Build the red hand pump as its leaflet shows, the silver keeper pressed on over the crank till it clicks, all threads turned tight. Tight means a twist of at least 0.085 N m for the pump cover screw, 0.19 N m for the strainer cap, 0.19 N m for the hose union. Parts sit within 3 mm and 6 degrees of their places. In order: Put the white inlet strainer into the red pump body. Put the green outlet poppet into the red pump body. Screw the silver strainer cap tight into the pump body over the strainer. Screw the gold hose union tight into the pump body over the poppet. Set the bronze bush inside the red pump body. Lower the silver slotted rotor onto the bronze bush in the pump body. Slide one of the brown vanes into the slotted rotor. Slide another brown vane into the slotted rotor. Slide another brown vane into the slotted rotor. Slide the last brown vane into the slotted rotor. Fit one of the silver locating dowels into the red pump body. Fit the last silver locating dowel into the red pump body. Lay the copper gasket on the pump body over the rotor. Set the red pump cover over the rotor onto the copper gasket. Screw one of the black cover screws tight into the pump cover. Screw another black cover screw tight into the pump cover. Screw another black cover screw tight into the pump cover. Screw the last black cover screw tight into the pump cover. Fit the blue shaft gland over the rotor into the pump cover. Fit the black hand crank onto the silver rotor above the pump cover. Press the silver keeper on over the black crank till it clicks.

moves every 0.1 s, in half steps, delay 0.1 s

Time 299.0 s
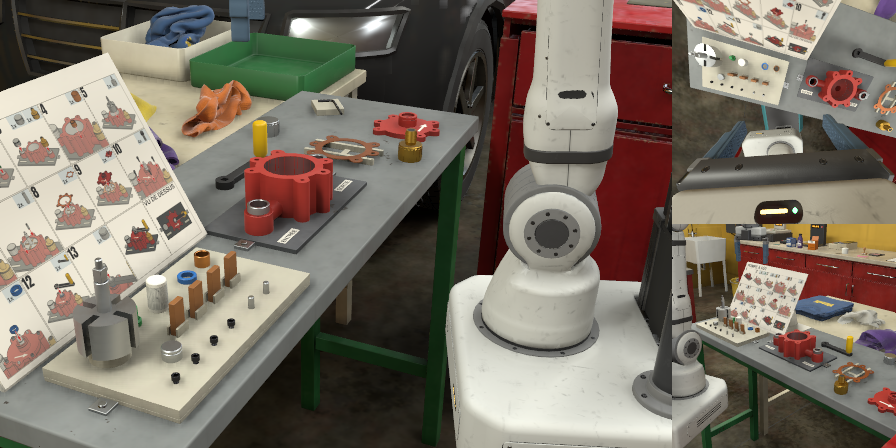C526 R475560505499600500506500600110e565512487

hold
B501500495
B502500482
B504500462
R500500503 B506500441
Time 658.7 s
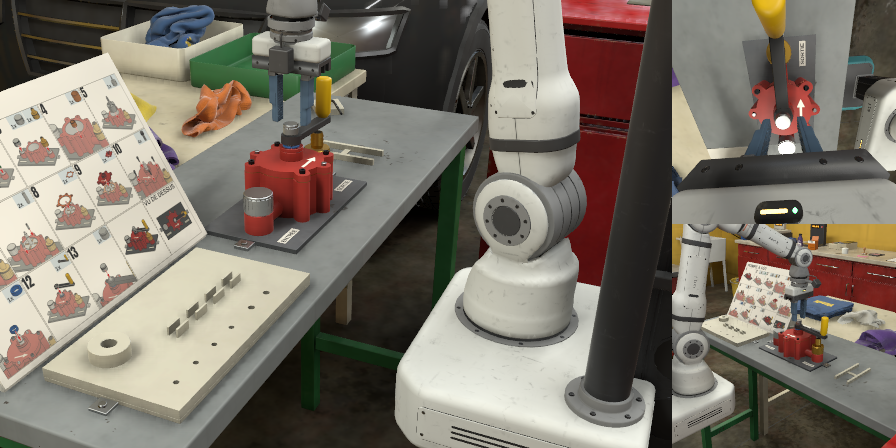C526 R485606558498600500592501461040e550514503

R552424457
R557422453
R552430457
R544442464
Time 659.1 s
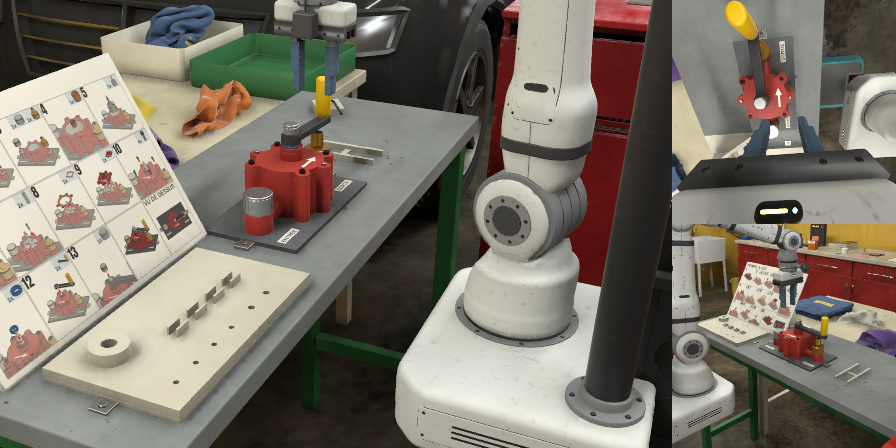C526 R495591549498600501592502461040e563512492

R531462472
R523478479
R512492489
hold
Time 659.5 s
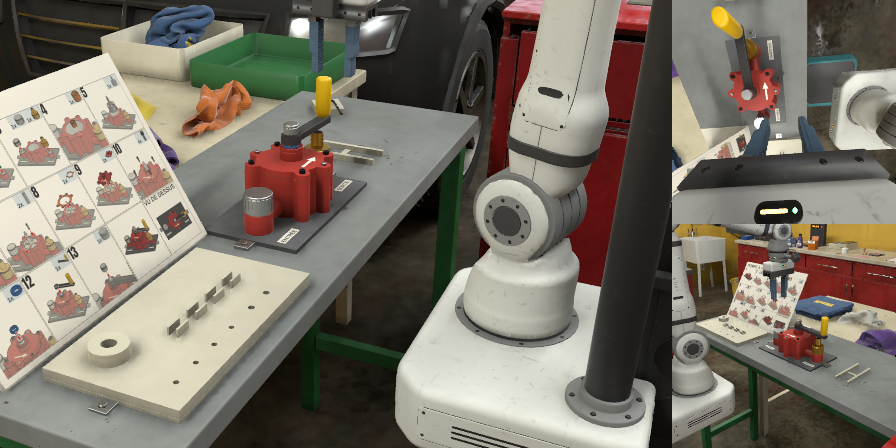C526 R501584544498600500592502461040e571513485

hold
hold
hold
hold
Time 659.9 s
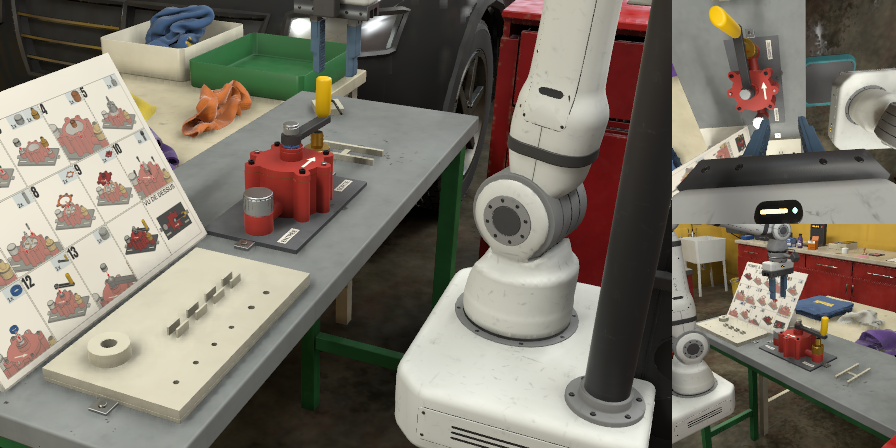C526 R501584544499600500592501461040e572513485

hold
hold
hold
hold
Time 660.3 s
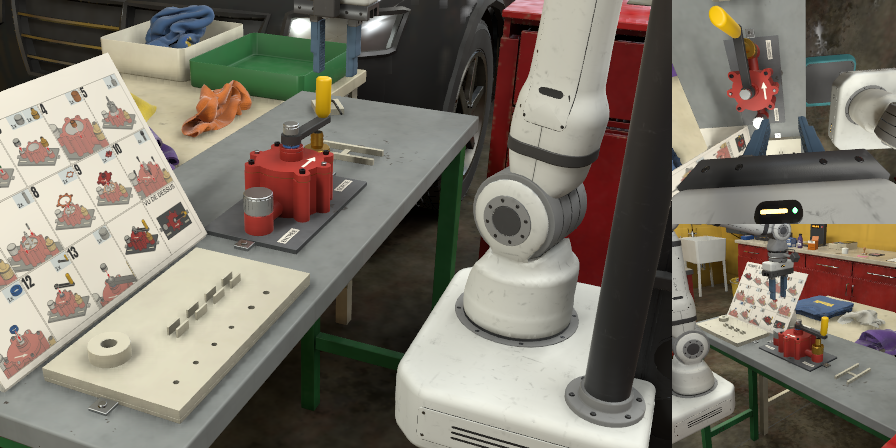C526 R501584544499600500592501461040e572513485

hold
hold
hold
hold
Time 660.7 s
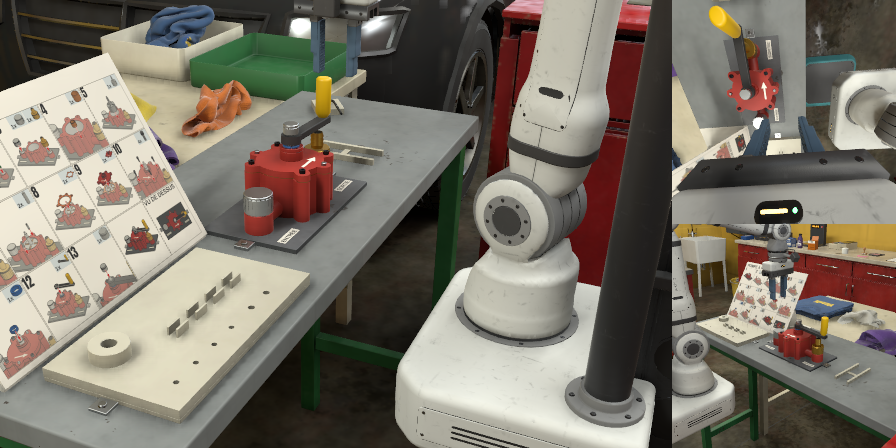C526 R501584544499600500592501461040e572513485

done
